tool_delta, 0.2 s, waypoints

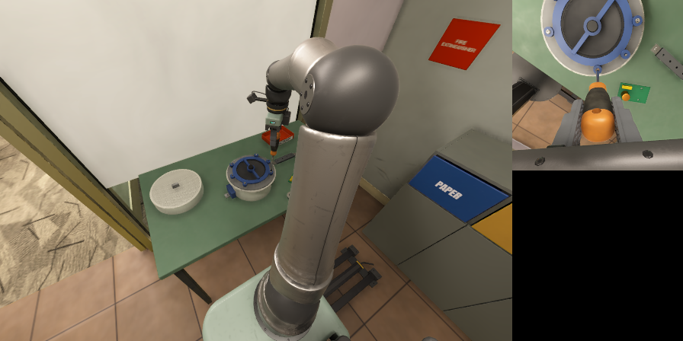R 67 426 556, 0 100 0, 28 0 96, 31. Base. Camera 723, 0 73 68, 100 0 0

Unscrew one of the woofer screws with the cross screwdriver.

R500501502500500440490
